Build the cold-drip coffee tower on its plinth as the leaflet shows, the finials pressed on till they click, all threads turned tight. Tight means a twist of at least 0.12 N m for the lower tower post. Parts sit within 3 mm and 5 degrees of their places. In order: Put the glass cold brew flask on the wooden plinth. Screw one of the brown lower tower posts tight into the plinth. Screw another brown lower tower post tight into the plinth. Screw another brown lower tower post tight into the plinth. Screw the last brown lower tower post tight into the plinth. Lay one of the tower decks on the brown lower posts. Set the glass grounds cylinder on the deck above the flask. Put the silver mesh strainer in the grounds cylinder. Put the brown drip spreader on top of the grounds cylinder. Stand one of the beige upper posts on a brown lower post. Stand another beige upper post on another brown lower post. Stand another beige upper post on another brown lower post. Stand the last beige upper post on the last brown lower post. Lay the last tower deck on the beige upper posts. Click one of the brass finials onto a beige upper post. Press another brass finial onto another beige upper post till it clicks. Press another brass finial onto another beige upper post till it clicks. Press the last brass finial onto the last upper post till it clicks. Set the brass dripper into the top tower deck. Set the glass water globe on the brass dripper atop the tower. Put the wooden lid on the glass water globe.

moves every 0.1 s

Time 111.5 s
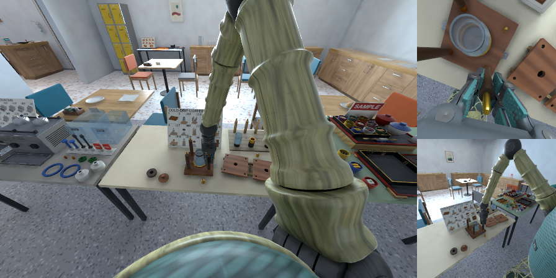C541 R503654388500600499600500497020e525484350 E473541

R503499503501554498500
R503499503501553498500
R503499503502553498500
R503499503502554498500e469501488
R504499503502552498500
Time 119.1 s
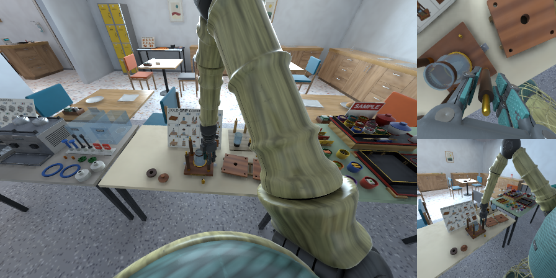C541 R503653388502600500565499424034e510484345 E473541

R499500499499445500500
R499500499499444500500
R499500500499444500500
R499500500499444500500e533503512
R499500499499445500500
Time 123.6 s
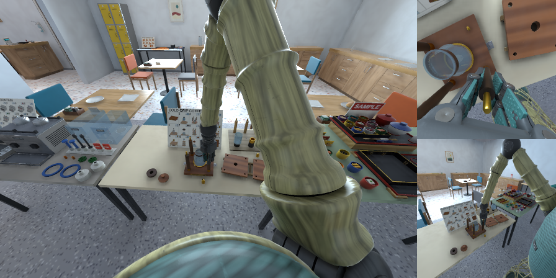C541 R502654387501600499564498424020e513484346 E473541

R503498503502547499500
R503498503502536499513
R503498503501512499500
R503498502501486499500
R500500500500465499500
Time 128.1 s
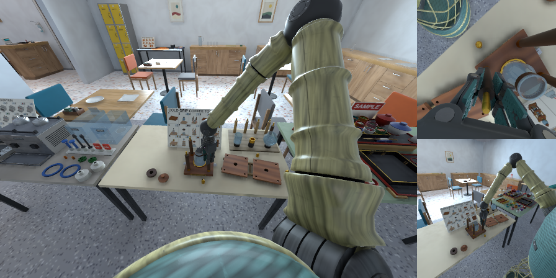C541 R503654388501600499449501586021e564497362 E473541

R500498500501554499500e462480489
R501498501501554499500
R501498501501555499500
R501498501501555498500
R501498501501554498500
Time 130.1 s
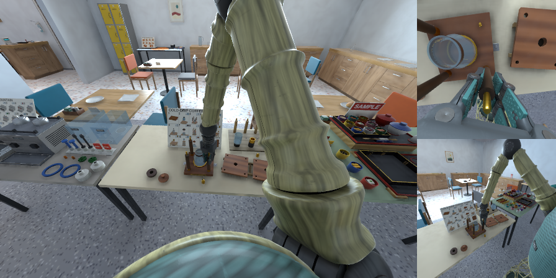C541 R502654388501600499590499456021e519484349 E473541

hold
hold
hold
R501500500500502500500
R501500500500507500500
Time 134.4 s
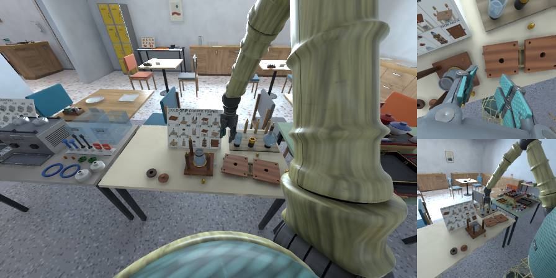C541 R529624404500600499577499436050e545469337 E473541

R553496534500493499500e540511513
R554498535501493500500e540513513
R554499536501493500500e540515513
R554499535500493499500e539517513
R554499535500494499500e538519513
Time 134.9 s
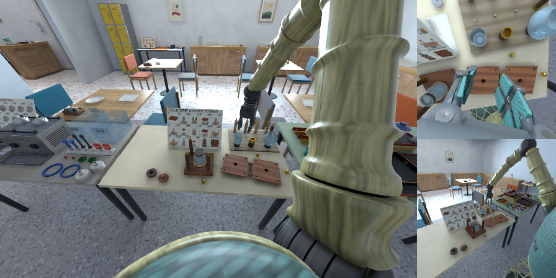C541 R559622423500600499585500447050e568477344 E473541

R553500535501494499500e537520512
R553501535501493499500e535523512
R553502534501493500500
R552502534501493500500
R553503535501493499500
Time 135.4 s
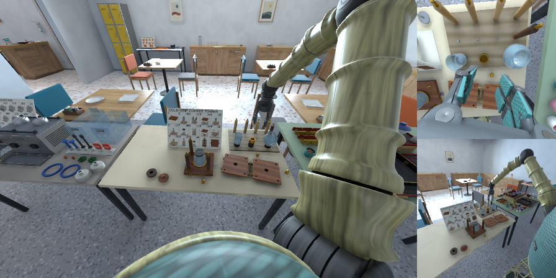C541 R591623444500600499591500459050e589490350 E473541

R553505535501493499500
R552507535501493499500
R551508534501494500500e527540515
R546511531501494500500e524541515
R540514526501495499500e517539516
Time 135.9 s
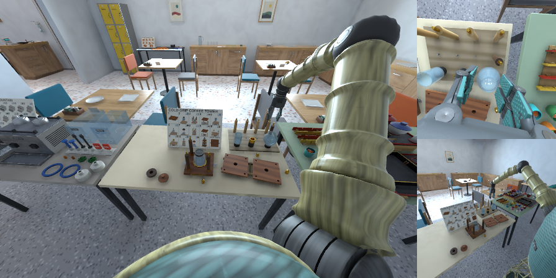C541 R617626460499600499595501469050e603511358 E473541

R525515518501497499500
R511514509
R501506503
hold
hold
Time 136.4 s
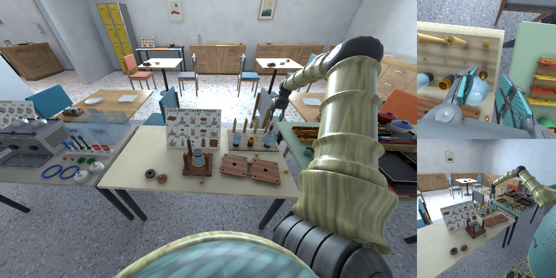C542 R624634465499600500596501473050e600518359 E473541

hold
R489500494
R487507493
R489517495
R494525498
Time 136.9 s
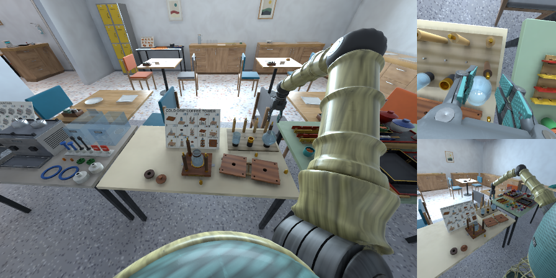C542 R619637463500600500596500473050e596515358 E473541

R498531499
R501533500
R502530500
R502525500
R502519501
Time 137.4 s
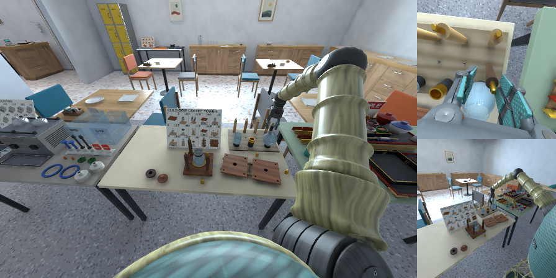C541 R622651464501600500596499473050e602526365 E473541

R502515500
R502510500
hold
hold
hold
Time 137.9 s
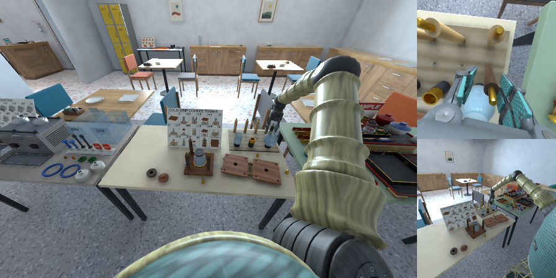C541 R625655466500600500596500473050e604531367 E473541

R503499502
R506498503
hold
R500497500
hold
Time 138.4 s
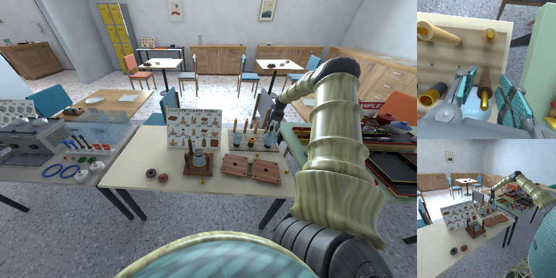C541 R625656466500600500596500473050e603531367 E473541

hold
hold
hold
R496498497
R495497496
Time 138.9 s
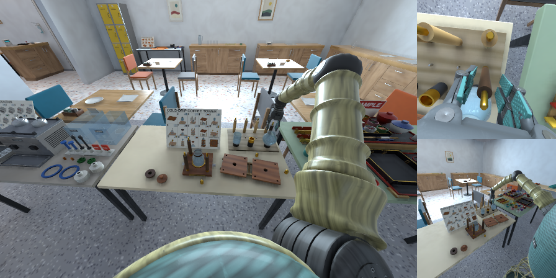C541 R623655465500600500596500473050e600529365 E473541

hold
R497498498
hold
R498500499
hold
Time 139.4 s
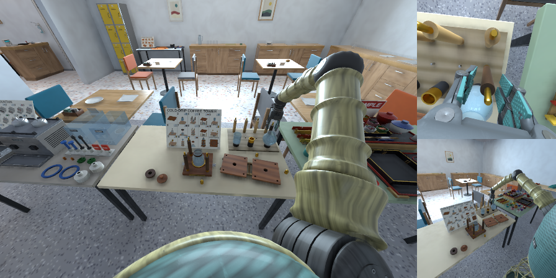C541 R622654464500600500596500473050e600528365 E473541

R500501499500501500460
R500501499500501500460
R500501500500500500460
R500501500500500500478
hold
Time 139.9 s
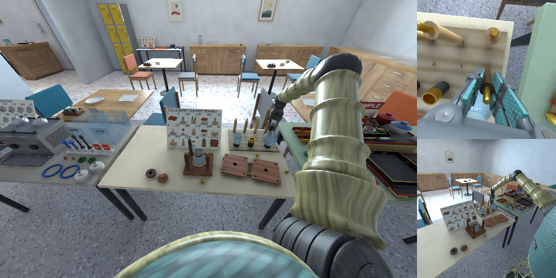C541 R624654465500600500596500472022e602529366 E473541

hold
R500499499
R500493499
R500484500
R500475500
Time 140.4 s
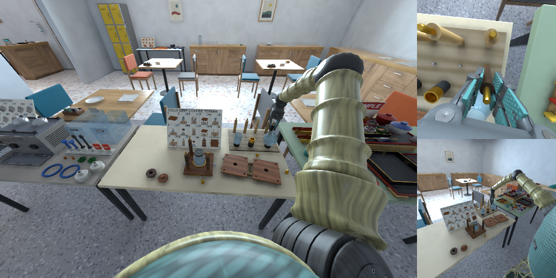C541 R625651465500600500596500472022e603528365 E473541

R499473499
R498477499e504493495
R498484498
hold
hold
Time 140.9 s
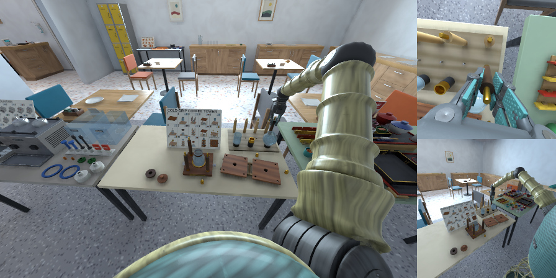C541 R624642465500600500596500472022e602522362 E473541

hold
hold
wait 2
R500500500
R500501500
R500501500
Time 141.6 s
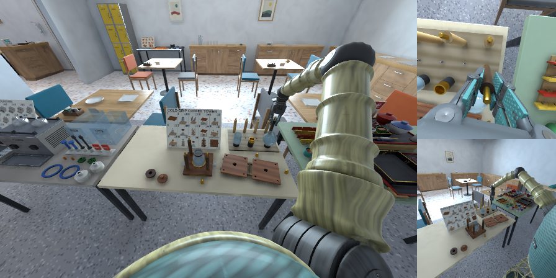C541 R624642465500600500596500472022e602522362 E473541

hold
hold
R499490499
R498477498500498500500
R492459496500489500500
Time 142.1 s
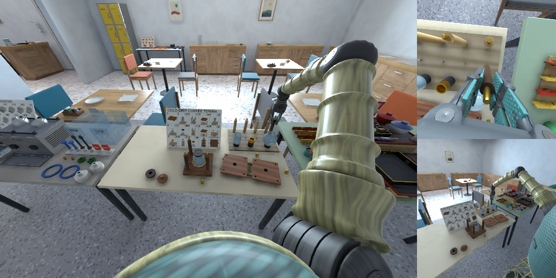C541 R624639465500600500596500473022e602520361 E473541

R485447493500480499500
R473443489500472499500
R460448483499468500500e508476479
R449459479499467500500e507480481
R442469476500467500500e505484485
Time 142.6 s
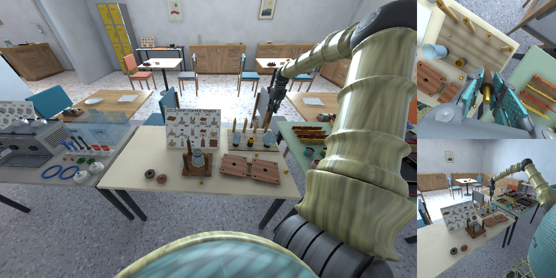C542 R607613458500600501598500522022e600500347 E473541

R437482474499466500500e504489489
R435492474499466500500e504495494
R436501475499467500500e504500498
R439507475499467500500e504504500
R442512476499467501500
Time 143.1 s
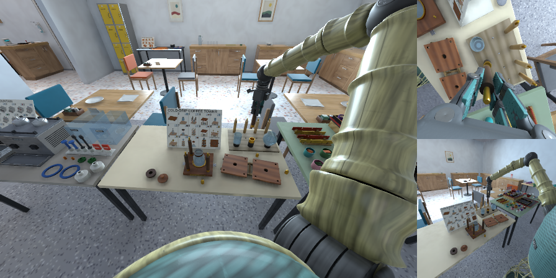C541 R577609446501600501567498575022e602492343 E473541

R445515477499467502500
R447519478499467502500
R445521476499467501500e494505509
R440518475500467501500e491506511
R439518474500467500500e487507513
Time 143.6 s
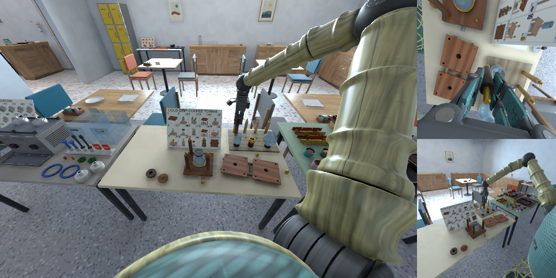C541 R546618434500600500511500599022e597494347 E473541

R439521474500467500500
R441524475500467501500
R445527476500467501500
R449529477500467501500
R452529479500470501500e479518521
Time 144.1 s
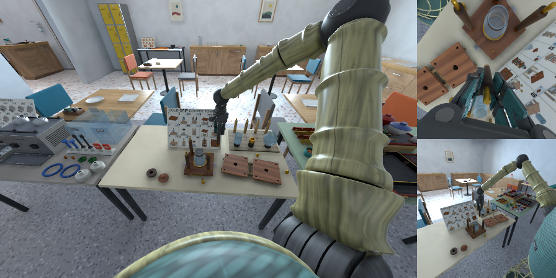C541 R517631422500600500452500588022e585498358 E473541

R458529481500474501500e480520520
R473525488500484501500
R486519494500493501500
R495510497
hold
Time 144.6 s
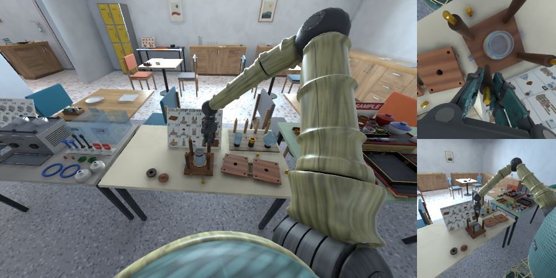C541 R504642417500600500430500572022e577505365 E473541

hold
hold
R499500500
hold
R500500500
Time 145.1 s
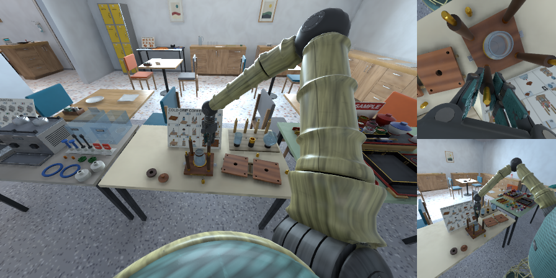C541 R504643417499600500431499572022e577505365 E473541

R500500501
hold
R500499500
hold
hold
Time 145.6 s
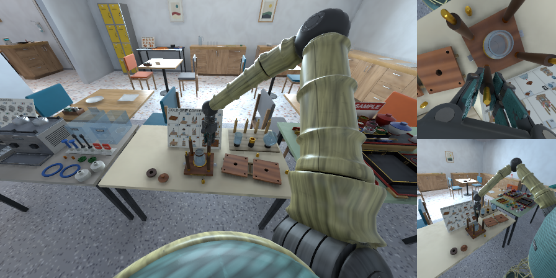C541 R504643417499600500431500572022e578505365 E473541

R500500500
R500501502
R501502504
R501502504
R502503504499500500500
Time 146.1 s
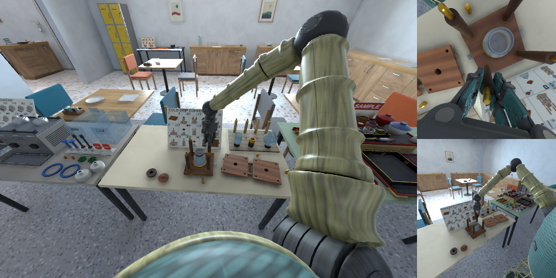C541 R505644418499600500431500572022e578506366 E473541

R501503503
R501503503
R501503503500500499500
R501503502
R500504501
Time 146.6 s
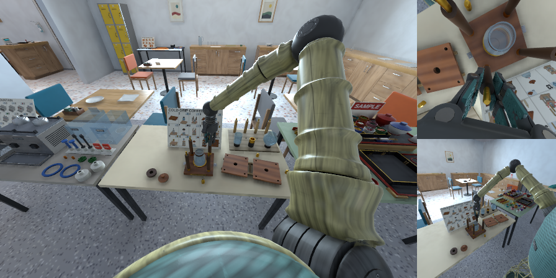C541 R505645420500600499431501572022e577508367 E473541

R500505501
R500505500
R500505500
R500504499
R499504499
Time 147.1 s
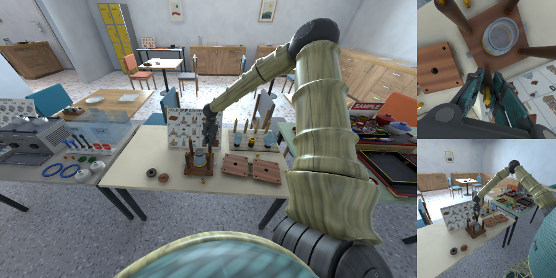C541 R506649420500600499431501572022e576509368 E473541

R499504499
R500505500
R500505500
R500499499
hold
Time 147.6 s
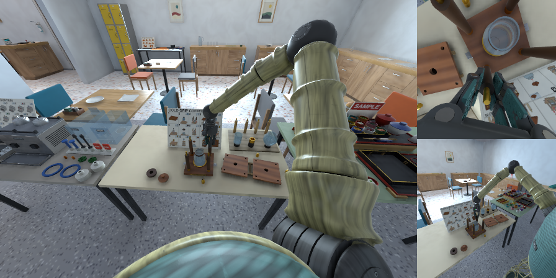C541 R505650421500600499431501572022e575510369 E473541

hold
hold
hold
hold
R500499500500513500500
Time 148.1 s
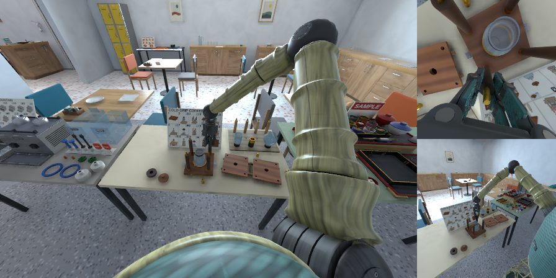C541 R506650420500600499432501573021e575510368 E473541

R500499500500527500500
R500499500500540499500
R500499500500550499500e471483495
R500499500500554499500
R500499501500555499500
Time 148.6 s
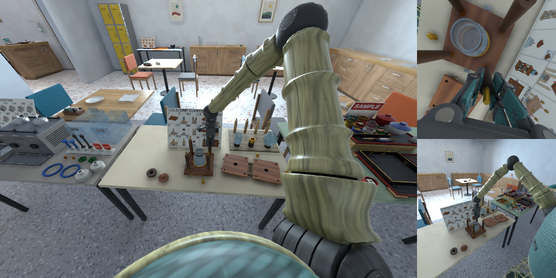C541 R505650420500600499509501600021e563502366 E473541

R500499501500556499500
R501499502500556499500
R501499502500556499500
R501499502501555499500
R502499502501555499500e461490490
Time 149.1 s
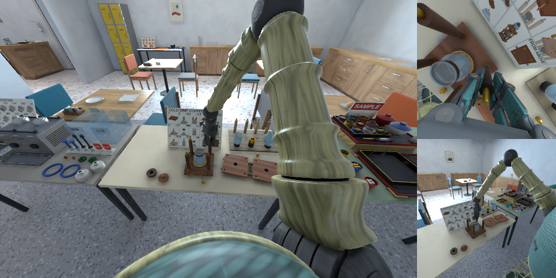C541 R505650420499600498590502543021e543495362 E473541

R502499503501555498500
R503499503501555498500
R503499503501555498500
R503499503501556498500e462498489
R503499503501555498500
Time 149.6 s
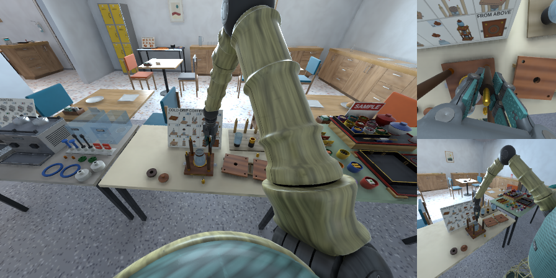C541 R505650420499600498584500445021e524492357 E473541

R504498503501555498500
R504498503501556498500
R504498503502556498500
R504498503502554498500
R504498503501545498500
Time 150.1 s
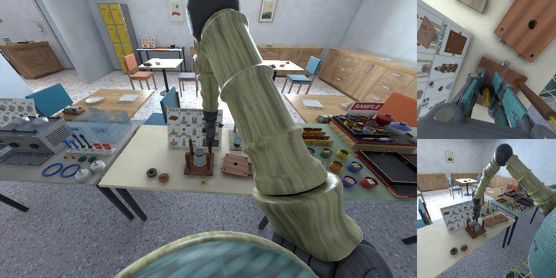C541 R505650420499600498499498400020e505494352 E473541

R505498503501531498513
R505498503501506498500
R504499502501481498500
R501500500500461499500
R499500499500449500500
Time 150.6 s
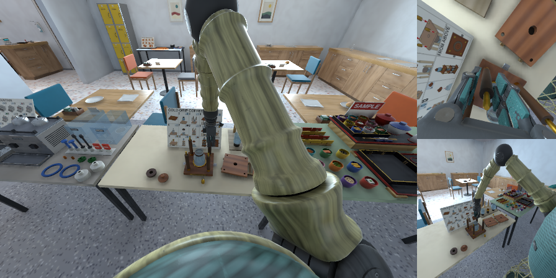C541 R506650420500600499511499401034e504494352 E473541

R498500500500444500500
R498500499499443500500
R499500500499444500500
R500500500499444500500e542499512
R500500499500445501500
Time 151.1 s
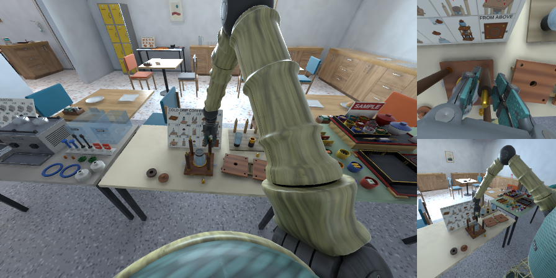C541 R506650420501600499595499470034e524492357 E473541

R500499499500445501500
R500500499499445500500
R499500500499444500500
R499500499499444501500
R499500499500445501500
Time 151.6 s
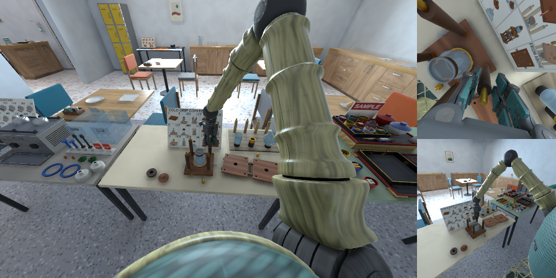C541 R506650420500600498574501567034e545495362 E473541

R500500499500445501500
R499500499500445500500
R499500499500444500500
R499500499500444501500e539520509
R500500500499444501500
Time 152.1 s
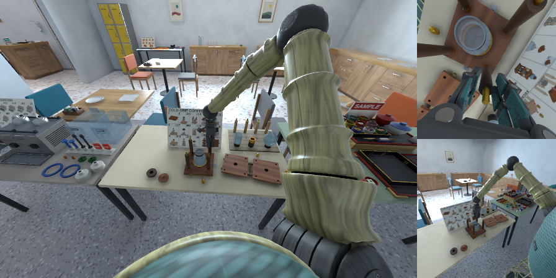C541 R506650420500600499479501598034e564503367 E473541

R500500500500444501500
R499500499500445501500
R499499499500444500500e528521505
R499499499500444500500
R500501499500445501500
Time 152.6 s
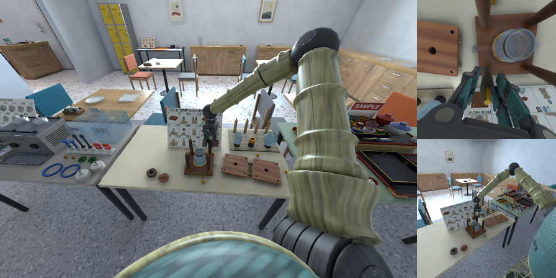C541 R505650420501600499405501531034e580514370 E473541

R499500500500445501500
R499500500500447501500e519519503
R499500499500456500500
R500500499500466500466
R500500499500491500500
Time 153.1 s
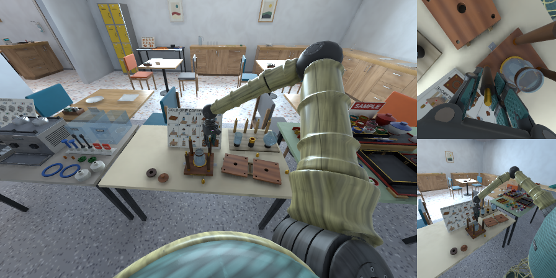C541 R505650420501600499411500455021e588522371 E473541

R499500500500517500500e498498500
R500499501500537500500
R501499500500549500500
R501499500500555499500e482482497
R501499501500557499500
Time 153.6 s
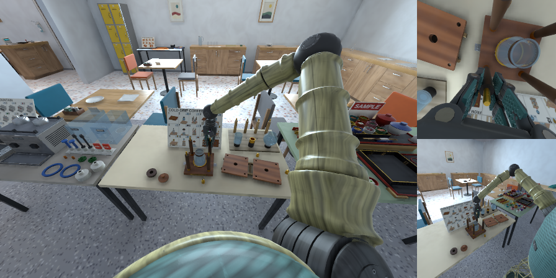C541 R505650420500600498405500530021e584517370 E473541

R501499501500557498500
R501499501500557498500e472478495
R501499501500557498500
R501499501500557498500
R501499501500557498500e465478493
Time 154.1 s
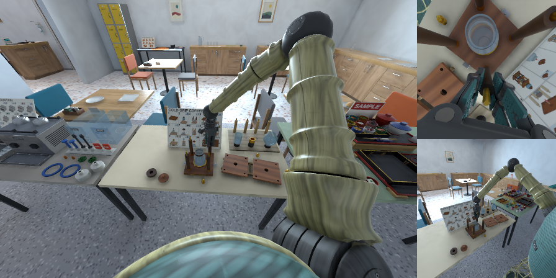C541 R505650420499600498479501598021e570506368 E473541

R501499501500557498500
R502499501500557498500
R502498501500557498500
R502498501500557498500
R502498502500557498500e460486491
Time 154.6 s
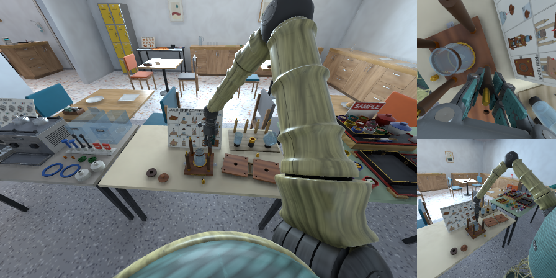C541 R505650420499600498566502575021e551497364 E473541

R502498502500557498500
R502498502501557498500
R503498502501557498500
R503498502501557498500
R503498502500558498500
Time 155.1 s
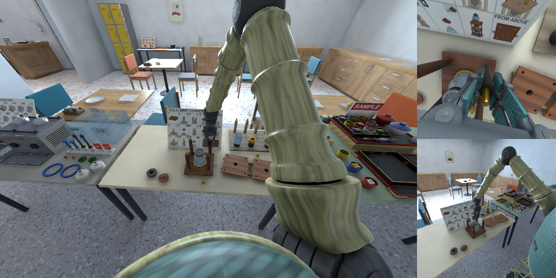C541 R505651420498600499595501470021e531493359 E473541

R503497503500558498500e458498488
R503497503501557497500
R504497503501557497500
R504497503501557498500
R504497503501557498500
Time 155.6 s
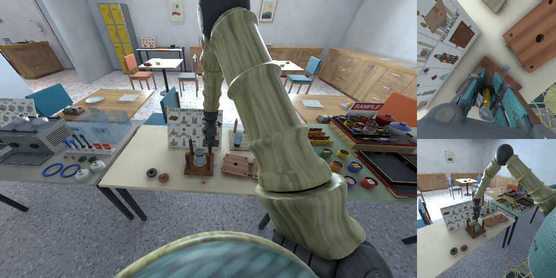C541 R505651420498600498522498403021e511493354 E473541

R504497503502548497500e463506487
R504497503501538497500e470505489
R505497503501523498500e480504493
hold
hold
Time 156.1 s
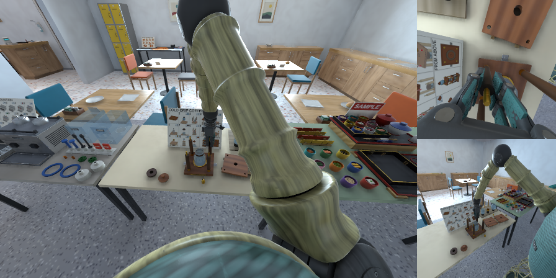C541 R505651420499600498476498403021e500496351 E473541

R501500500500500500500
hold
hold
hold
R500500500
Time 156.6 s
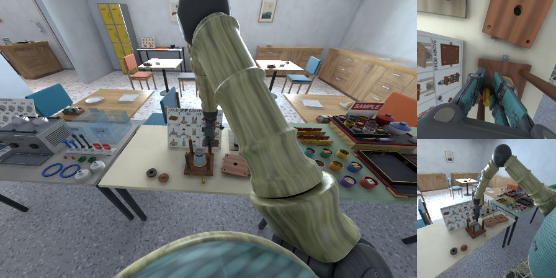C541 R504651420499600498476498403021e500496351 E473541

hold
hold
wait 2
R502498501501488499513
R504497502501474498500
R504498502500460499500
